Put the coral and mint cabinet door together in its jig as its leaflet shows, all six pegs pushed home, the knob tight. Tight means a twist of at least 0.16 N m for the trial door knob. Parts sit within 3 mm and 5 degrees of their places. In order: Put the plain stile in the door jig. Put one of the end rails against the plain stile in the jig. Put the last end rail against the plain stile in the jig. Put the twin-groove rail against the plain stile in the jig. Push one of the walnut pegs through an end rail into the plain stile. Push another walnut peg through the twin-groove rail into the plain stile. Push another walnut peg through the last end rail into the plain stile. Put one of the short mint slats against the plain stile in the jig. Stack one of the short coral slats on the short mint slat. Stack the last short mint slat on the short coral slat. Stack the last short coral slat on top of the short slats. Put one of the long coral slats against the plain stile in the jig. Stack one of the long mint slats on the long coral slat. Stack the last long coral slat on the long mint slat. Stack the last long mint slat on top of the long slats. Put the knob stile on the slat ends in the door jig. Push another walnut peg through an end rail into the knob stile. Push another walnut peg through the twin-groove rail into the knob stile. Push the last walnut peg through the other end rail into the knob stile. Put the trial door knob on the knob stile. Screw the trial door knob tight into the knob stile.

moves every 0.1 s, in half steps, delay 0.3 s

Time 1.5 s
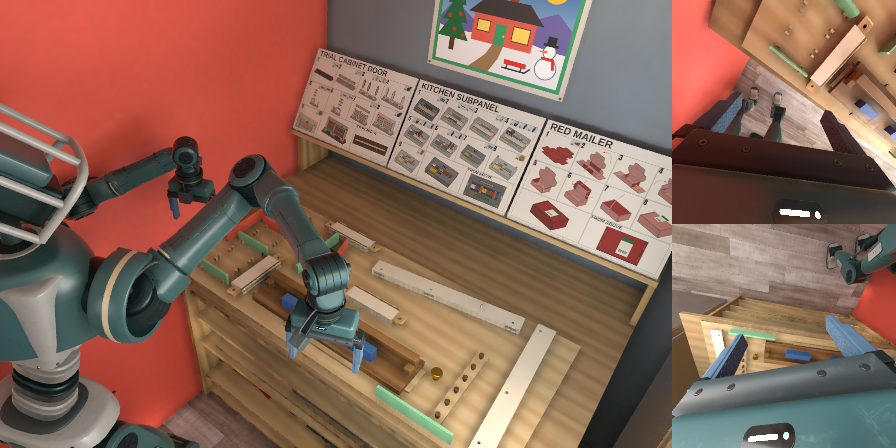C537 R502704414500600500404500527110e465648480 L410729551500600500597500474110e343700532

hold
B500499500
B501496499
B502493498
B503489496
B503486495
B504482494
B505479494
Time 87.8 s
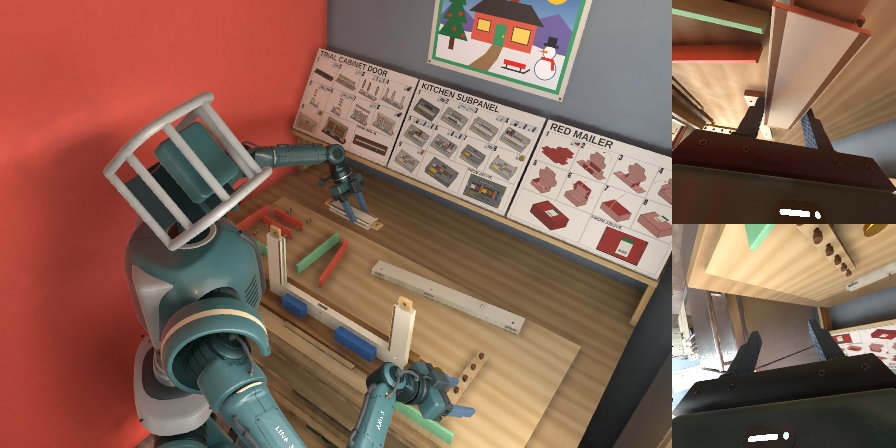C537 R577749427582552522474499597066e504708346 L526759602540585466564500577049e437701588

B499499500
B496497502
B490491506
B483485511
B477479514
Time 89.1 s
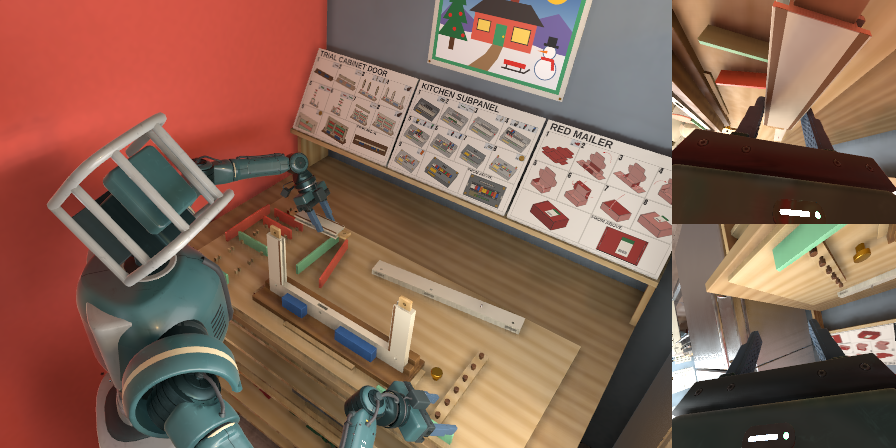C537 R563749414580552530465499594066e498708324 L494758583544585470556500583049e405701558

B471472518
B476477516
B481483512
B488489507
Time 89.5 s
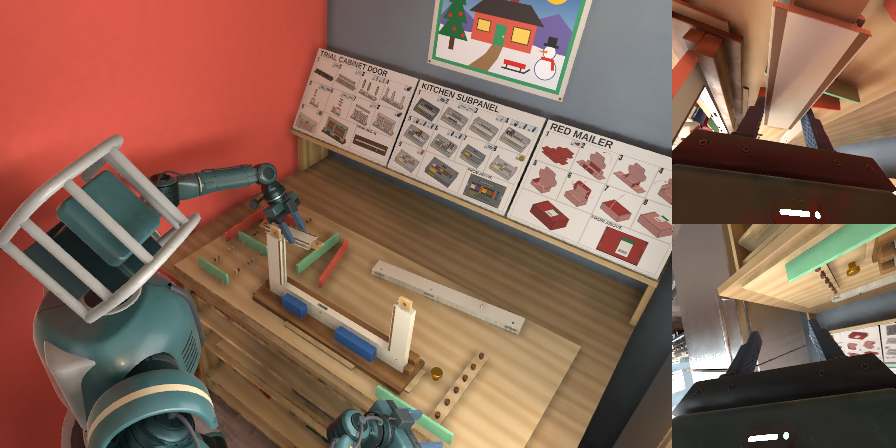C537 R554749405577552536459499591066e496708312 L474758569546585473551500586049e388702539

B495495503
hold
hold
hold
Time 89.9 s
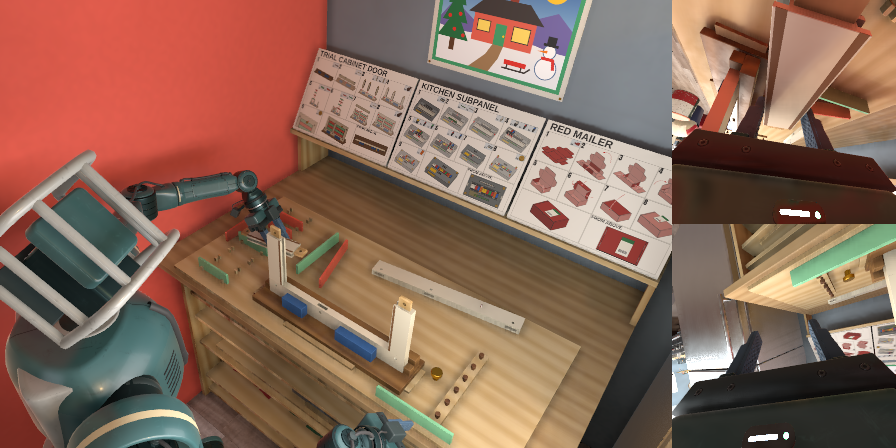C537 R551749400576552538456499590066e495708307 L466758562546585475548500588049e381701531

hold
hold
hold
hold
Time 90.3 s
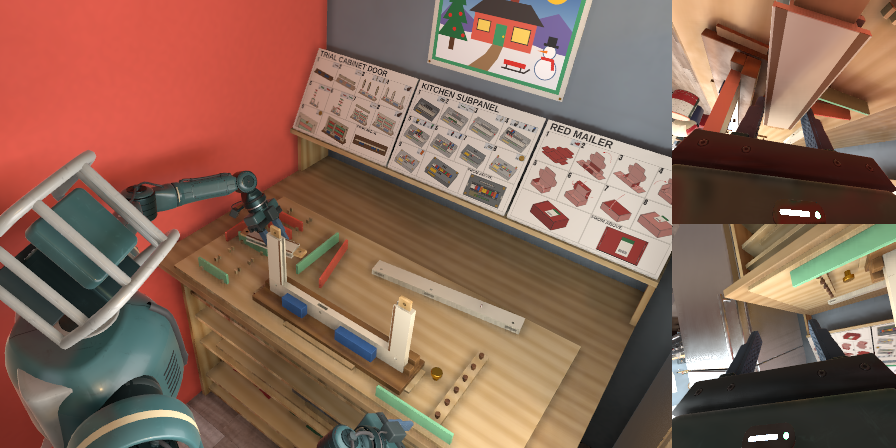C537 R551749401576552538456499590066e495708307 L466758563546585475548500588049e382702531

L513478500509506497500
L525458501521514492500
L533446502528518490500
L535444500530520490500
L536442498530520492500
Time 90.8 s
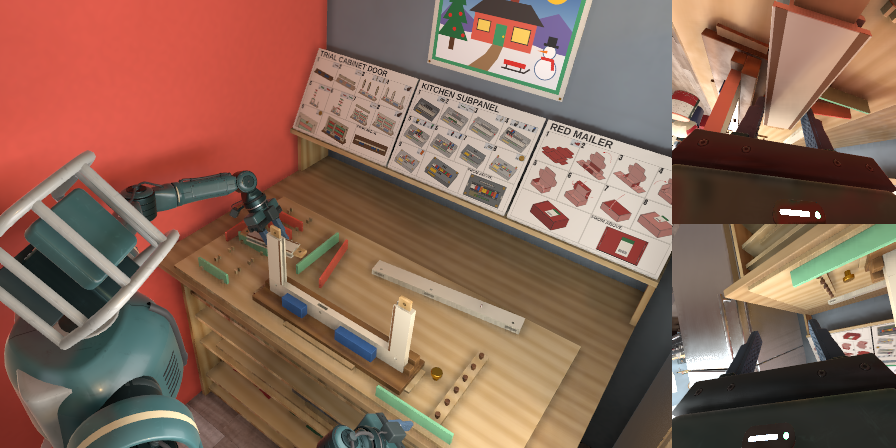C537 R551749401576553538456499590066e495708307 L468756562547585477551495586049e381700532

L537442496530520492500
L537444495530520492500
L538446493529518494500
L538446491531518495500
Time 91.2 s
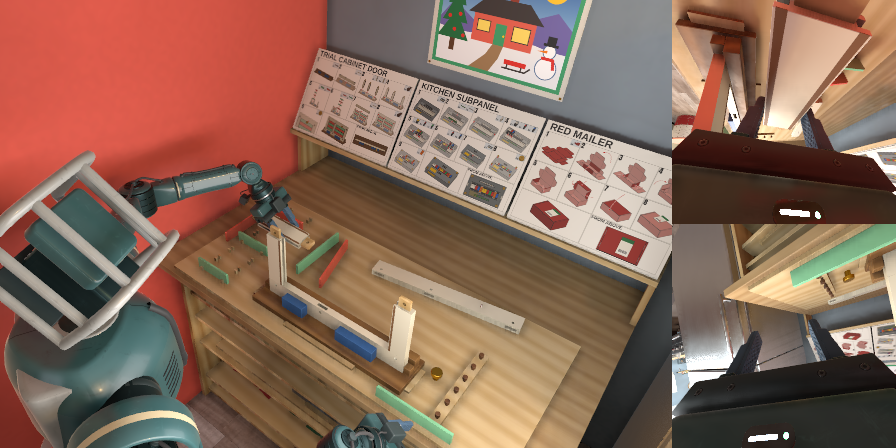C537 R551749401576552538456499590066e495708307 L476742562551586490563471572049e382697532

L539446489530520497500
L539448487530520497500
L539448481532518497500
L539452476532518499500
